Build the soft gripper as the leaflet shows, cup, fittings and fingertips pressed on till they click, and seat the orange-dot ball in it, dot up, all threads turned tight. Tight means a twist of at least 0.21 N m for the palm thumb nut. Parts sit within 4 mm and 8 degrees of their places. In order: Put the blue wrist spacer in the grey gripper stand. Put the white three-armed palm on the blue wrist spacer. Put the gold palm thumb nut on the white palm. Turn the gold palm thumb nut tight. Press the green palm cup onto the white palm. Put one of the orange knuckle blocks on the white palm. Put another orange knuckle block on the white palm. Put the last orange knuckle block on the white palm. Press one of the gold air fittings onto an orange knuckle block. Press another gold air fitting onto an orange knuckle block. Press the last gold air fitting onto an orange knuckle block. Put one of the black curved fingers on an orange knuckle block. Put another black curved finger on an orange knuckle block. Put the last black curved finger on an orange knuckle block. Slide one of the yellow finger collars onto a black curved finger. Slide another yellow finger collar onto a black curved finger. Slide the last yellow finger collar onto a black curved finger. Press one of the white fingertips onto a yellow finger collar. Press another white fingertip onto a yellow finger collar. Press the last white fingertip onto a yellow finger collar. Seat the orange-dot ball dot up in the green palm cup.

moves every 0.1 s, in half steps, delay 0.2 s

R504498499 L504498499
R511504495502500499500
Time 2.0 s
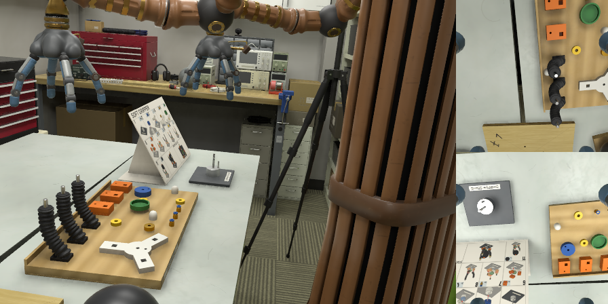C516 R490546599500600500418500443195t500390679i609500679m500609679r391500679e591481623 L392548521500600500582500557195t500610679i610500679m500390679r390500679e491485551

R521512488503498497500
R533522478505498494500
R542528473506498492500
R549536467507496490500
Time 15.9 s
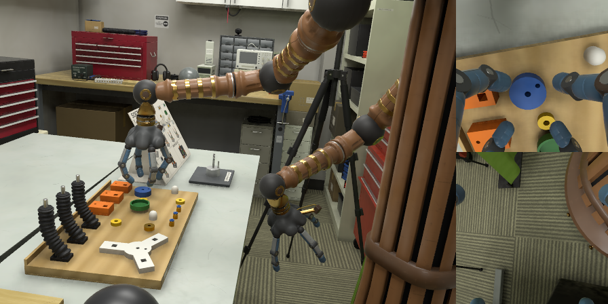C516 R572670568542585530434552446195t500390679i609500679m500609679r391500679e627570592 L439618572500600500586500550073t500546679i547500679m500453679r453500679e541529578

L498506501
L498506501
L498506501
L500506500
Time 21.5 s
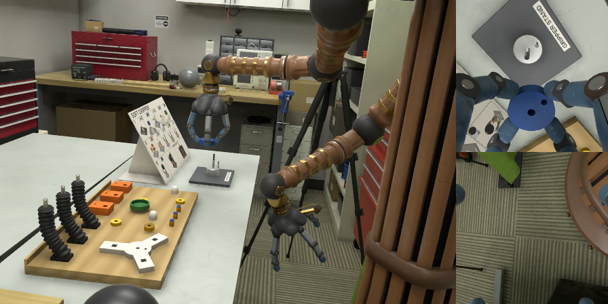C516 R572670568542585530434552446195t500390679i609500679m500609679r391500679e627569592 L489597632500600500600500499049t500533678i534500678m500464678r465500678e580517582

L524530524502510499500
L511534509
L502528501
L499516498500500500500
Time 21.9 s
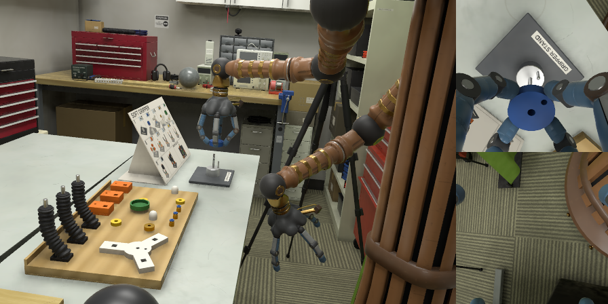C516 R573670568542586530434552446195t500390679i609500679m500609679r391500679e627570592 L497602640500600500600500491049t500533678i534500678m500464678r465500678e583518582

L501504496
hold
L501498498
hold
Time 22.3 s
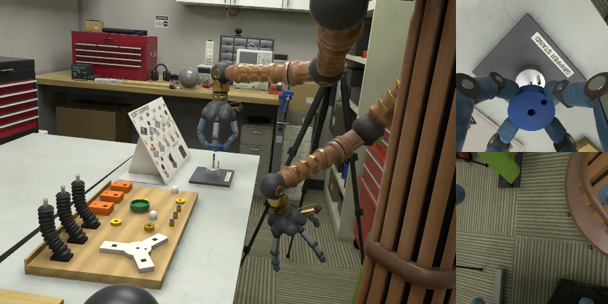C516 R572670568542585530434552446195t500390679i609500679m500609679r391500679e627570592 L497605640500600500600500491049t500533678i534500678m500464678r465500678e582520581

hold
L499498498
L497498497
hold
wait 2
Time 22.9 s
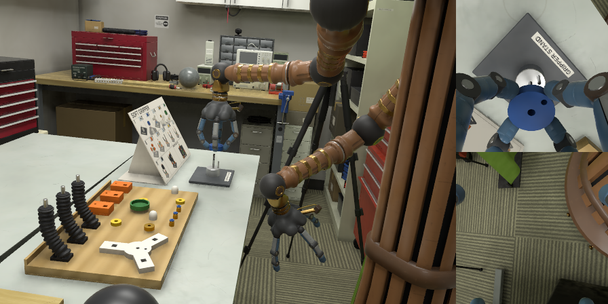C516 R572670568542585530434552446195t500390679i609500679m500609679r391500679e627570592 L496605640500600500600500491049t500533678i534500678m500464678r465500678e581520581

L501500498
L499504498m498522490
L499506496
L497506497
L497506497500502500500
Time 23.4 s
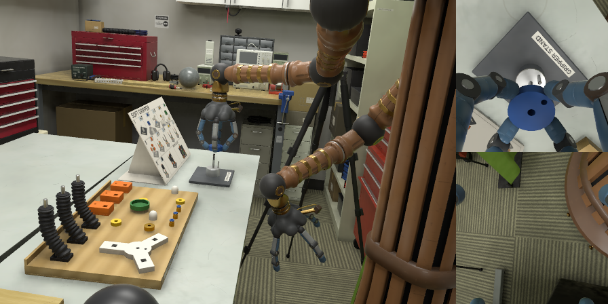C516 R572670568542585530434552446195t500390679i609500679m500609679r391500679e627570592 L496606640500600500600500491049t500533678i534500678m500464678r465500678e581520581

L499506496
L499506496
L499508496
L499508496
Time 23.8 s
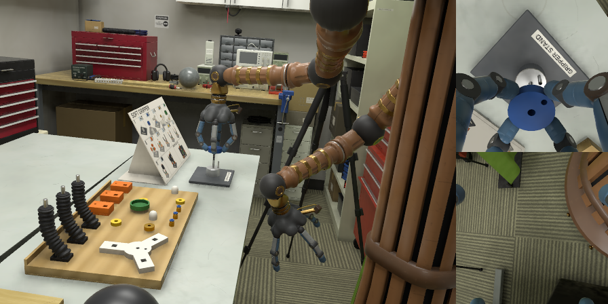C516 R572670568542585530434552446195t500390679i609500679m500609679r391500679e627570592 L495608640500600500599500490049t500533678i534500678m500464678r465500678e580521581

L499508498
L499508498
L499508498
L499512498
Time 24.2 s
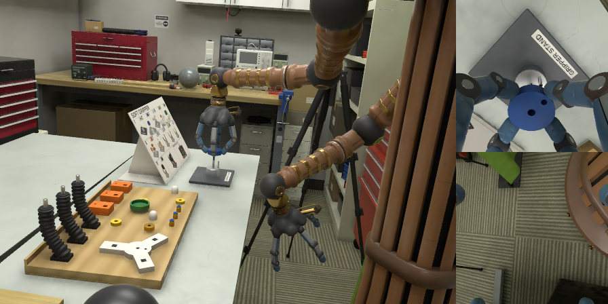C516 R572670568542585530434552446195t500390679i609500679m500609679r391500679e627570592 L495610640500600499599500490049t500533678i534500678m500464678r465500678e580522580

L499518498i482501492m499522490r521498491e490502501
L499522498
L502488499
hold
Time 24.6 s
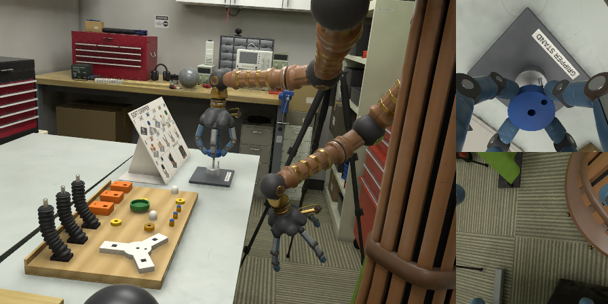C516 R573670568542585530434552446195t500390679i609500679m500609679r391500679e627570592 L495613640500600499599500490049t500533678i534500678m500464678r465500678e579523580

hold
hold
hold
hold
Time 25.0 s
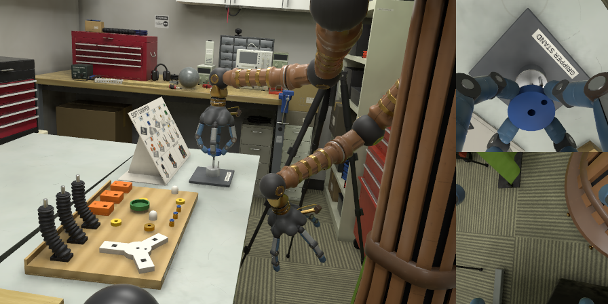C516 R572670568542585530434552446195t500390679i609500679m500609679r391500679e627570593 L495610640500600500599500490049t500533678i534500678m500464678r465500678e580522580

L501500498
L501502498
L501504498
L501506498
L501506498
L501504498
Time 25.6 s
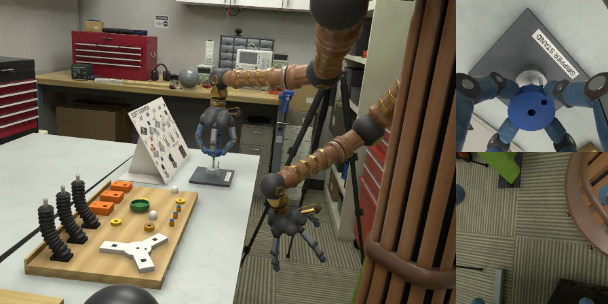C516 R572670568542585530434552446195t500390679i609500679m500609679r391500679e627570593 L495611640500600500599500490049t500533678i534500678m500464678r465500678e579522580

L501504498
L501504498
L501504498
L501504498
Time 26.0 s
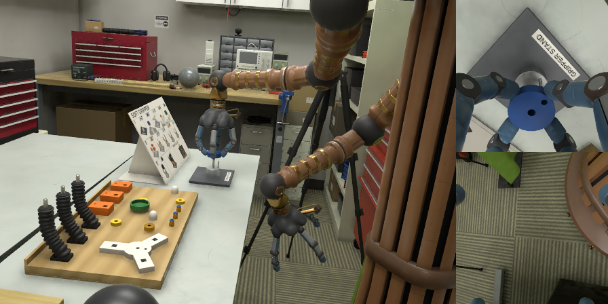C516 R572670568542585530434552446195t500390679i609500679m500609679r391500679e627570593 L495613640500600500599500490049t500533678i534500678m500464678r465500678e579523580

L502504499
L502504499
L501504498i482500493r521500491
L501504498
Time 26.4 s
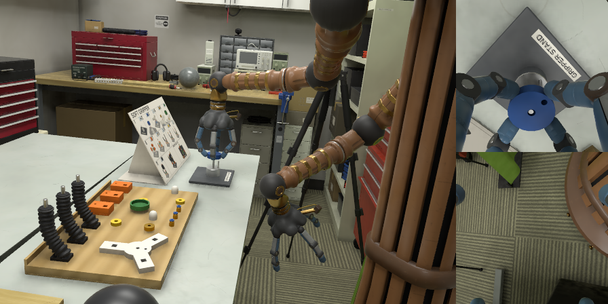C516 R572670568542585530434552446195t500390679i609500679m500609679r391500679e627570593 L495614640500600499599500490049t500533678i534500678m500464678r465500678e579524580

L501504498
L501504498
L501504498
L501506498
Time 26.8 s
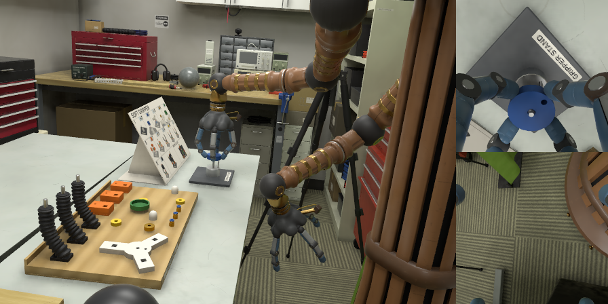C516 R572670568542585530434552446195t500390679i609500679m500609679r391500679e627570593 L495615640500600499599500490049t500533678i534500678m500464678r465500678e578524580

L501506498
L501504498
L502504499
L502504499
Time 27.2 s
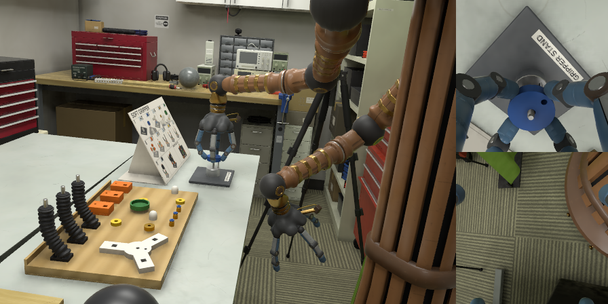C516 R572670568542585530434552446195t500390679i609500679m500609679r391500679e627570593 L495617640500600499599500490049t500533678i534500678m500464678r465500678e578525579

L501504498
L501504498
L501504498
L501504498
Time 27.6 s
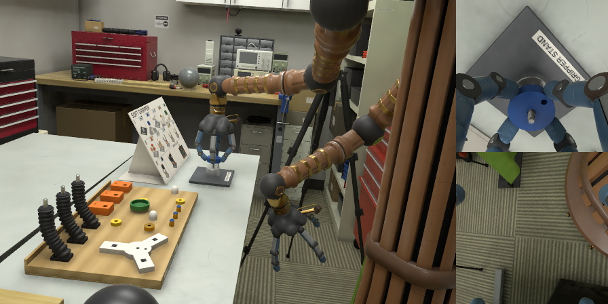C516 R572670568542585530434552446195t500390679i609500679m500609679r391500679e627570593 L495618640500600499599500490049t500533678i534500678m500464678r465500678e578526579

L501504498
L502504499
L502504499
L501504498
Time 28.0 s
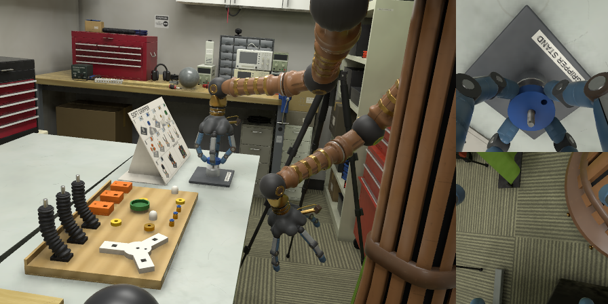C516 R572670568542585530434552446195t500390679i609500679m500609679r391500679e627570593 L495620640500600500599500490049t500533678i534500678m500464678r465500678e577526579

L501504498
L501504498
L501504498
L501504498
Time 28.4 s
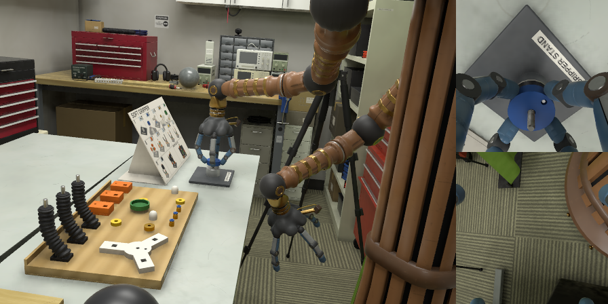C516 R572670568542585530434552446195t500390679i609500679m500609679r391500679e627570593 L495621640500600500599500490049t500533678i534500678m500464678r465500678e577527579

L501504498
L501504498
L502506499
L502506499
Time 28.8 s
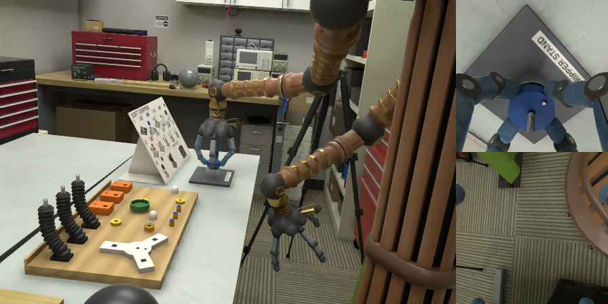C516 R572670568542585530434552446195t500390679i609500679m500609679r391500679e627570593 L495622640500600500599500490049t500533678i534500678m500464678r465500678e576528578

L501504498
L501504498t499485493r521499491
L501504498
L501502498
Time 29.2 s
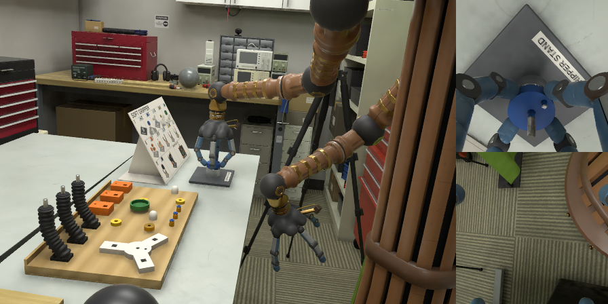C516 R572670568542585530434552446195t500390679i609500679m500609679r391500679e627570593 L495624640500600500599500490049t500533678i534500678m500464678r465500678e576528578

L501502498
L501504498
L501504498
hold
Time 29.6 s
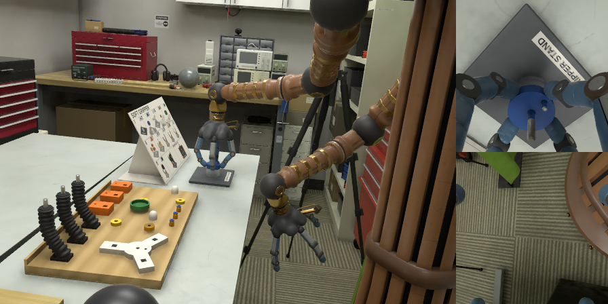C516 R572670568542585530434552446195t500390679i609500679m500609679r391500679e627570593 L495625640500600500599500490049t500533678i534500678m500464678r465500678e576529578

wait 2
L501500498
L501500496
L499500498
L500498500
L502498499
L504498499
hold
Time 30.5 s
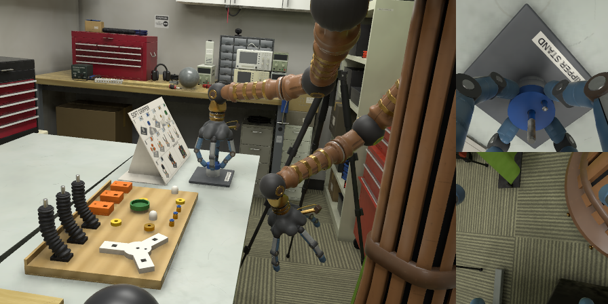C516 R572670568542585530434552446195t500390679i609500679m500609679r391500679e627570593 L495625640500600500599500490049t500533678i534500678m500464678r465500678e575529578

L503500497
L503502497
hold
L504504499
hold
L505502496
L503500495
L501502498
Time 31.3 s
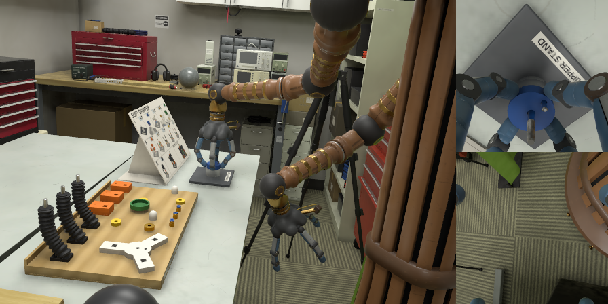C516 R572670568542585530434552446195t500390679i609500679m500609679r391500679e627570592 L495625640500600500599500490049t500533678i534499678m500464678r465499678e576529578

L501504498
hold
L501506498
hold
L500502494
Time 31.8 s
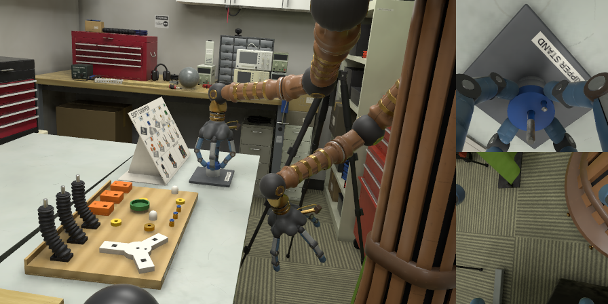C516 R573670568542585530434552446195t500390679i609500679m500609679r391500679e627570593 L495625640500600500599500490049t500533678i534499678m500464678r465499678e576529578

hold
hold
L497498497
hold
L497500497
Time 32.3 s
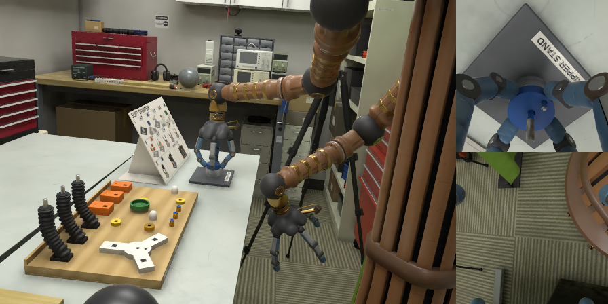C516 R573670568542585530434552446195t500390679i609500679m500609679r391500679e627570593 L495625640500600500599500490049t500533678i534499678m500464678r465499678e576529578

L498496499
L498498501
L498502499
L498504499
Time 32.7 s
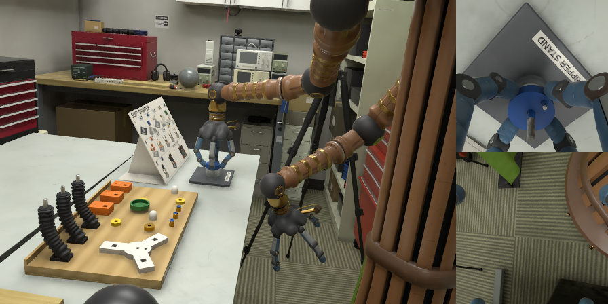C516 R573670568542585530434552446195t500390679i609500679m500609679r391500679e627570593 L495625640500600500599500490049t500533678i534500678m500464678r465500678e575529578

hold
hold
L496502501
L499500502
L502502499
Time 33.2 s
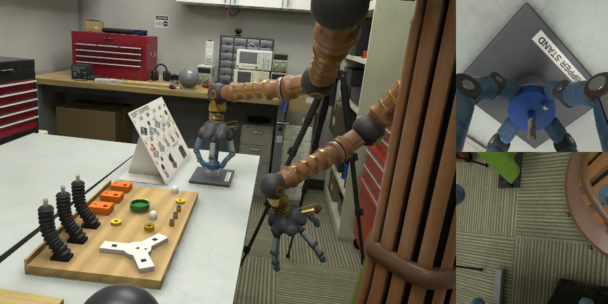C516 R573670568542585530434552446195t500390679i609500679m500609679r391500679e627570592 L495625640500600500599500490049t500533678i534500678m500464678r465500678e575529578

hold
L501504498
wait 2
L502504501
L505502503
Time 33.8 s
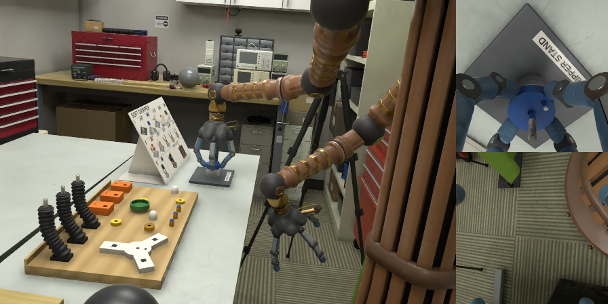C516 R572670568542585530434552446195t500390679i609500679m500609679r391500679e627570592 L495625640500600500599500490049t500533678i534500678m500464678r465500678e575529578

hold
L506498500
L504498501
L502502501
L502502499
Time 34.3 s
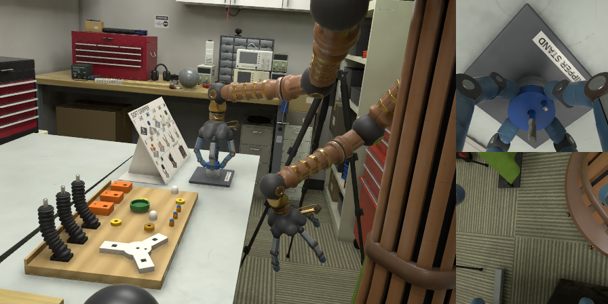C516 R572670568542585530434552446195t500390679i609500679m500609679r391500679e627570592 L495625640500600499599500490049t500533678i534500678m500464678r465500678e575529578

L502504499
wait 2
L506502500
L508502500
L508500498
L506498498
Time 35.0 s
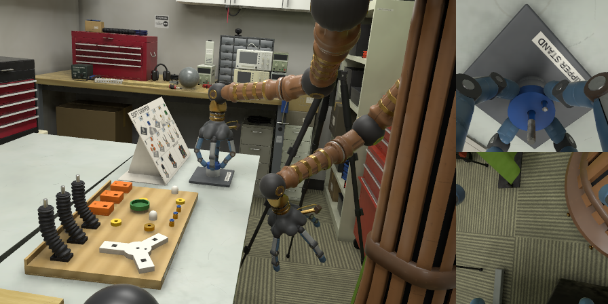C516 R572670568542585530434552446195t500390679i609500679m500609679r391500679e627570592 L495625640500600500599500490049t500533678i534499678m500464678r465499678e576529578

L504500499
L502502499
hold
L502504499
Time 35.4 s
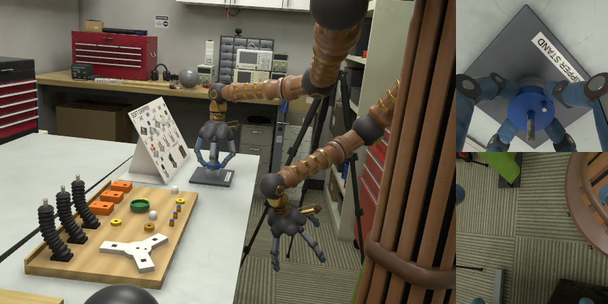C516 R572670568542585530434552446195t500390679i609500679m500609679r391500679e627570593 L495625640500600500599500490049t500532678i534499678m500463678r465499678e576530577

hold
L503502497
L505500494
L504500493
L502498493
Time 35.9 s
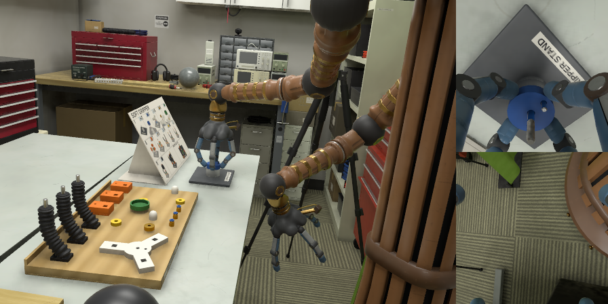C516 R572670568542585530434552446195t500390679i609500679m500609679r391500679e627570592 L495625640500600500599500490049t500532678i534499678m500463678r465499678e576530577

L501498498
L502502499
hold
L501504498
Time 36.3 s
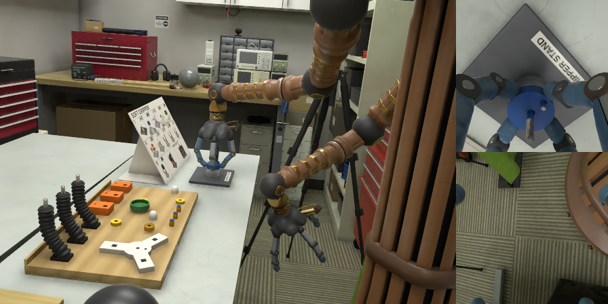C516 R572670568542585530434552446195t500390679i609500679m500609679r391500679e627570593 L495625639500600500599500490049t500532678i534499678m500463678r465499678e576530577

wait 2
L498502494
hold
L496500495
L494498495
hold
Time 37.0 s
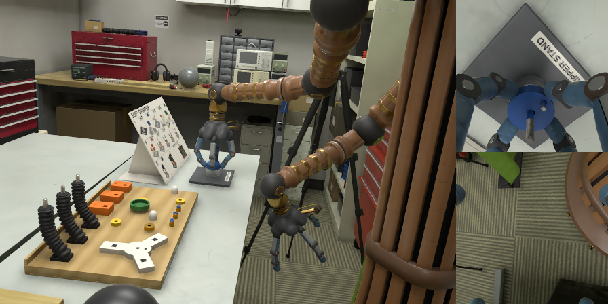C516 R573670568542585530434552446195t500390679i609500679m500609679r391500679e627570592 L495625639500600500599500490049t500532678i534499678m500463678r465499678e576530577

L494498495t499486493i482501492m499524489r521498490
L495496497t499486493
L497498497t499485493
L498502499
